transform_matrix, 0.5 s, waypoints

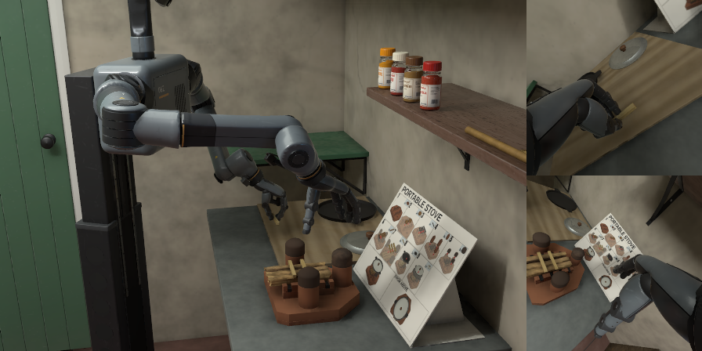R 630 -292 315, 0 0 -100, 58 81 0, 96, tips 17 -13 122, 29 106 123, 6 107 125, -18 107 121. L 335 289 80, 1 0 -100, -91 -42 -1, 5, tips 17 -36 123, 25 -59 125, 6 -57 125, -13 -41 57. Base. Camera 888 -1569 845, -29 91 -31, 96 29 -3
right matrix: -0.814 0.581 0.001 0.630 0.581 0.814 0.001 -0.292 0.000 0.002 -1.000 0.315; gripper: 0.096; thumb: 0.017 -0.013 0.122; index: 0.029 0.106 0.123; middle: 0.006 0.107 0.125; ring: -0.018 0.107 0.121
left matrix: 0.421 -0.907 0.008 0.335 -0.907 -0.421 0.004 0.289 0.000 -0.009 -1.000 0.080; gripper: 0.005; thumb: 0.017 -0.036 0.123; index: 0.025 -0.059 0.125; middle: 0.006 -0.057 0.125; ring: -0.013 -0.041 0.057
base: 0.000 0.000 0.000

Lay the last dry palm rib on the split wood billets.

right matrix: -0.814 0.581 0.000 0.630 0.581 0.814 0.002 -0.293 0.001 0.002 -1.000 0.315; index: 0.029 0.106 0.124
left matrix: 0.421 -0.907 0.005 0.418 -0.907 -0.421 0.006 0.215 -0.004 -0.007 -1.000 0.136; gripper: 0.000; thumb: 0.018 -0.048 0.120; index: 0.025 -0.053 0.123; middle: 0.006 -0.052 0.122; ring: -0.013 -0.043 0.056
base: 0.000 0.000 -0.001
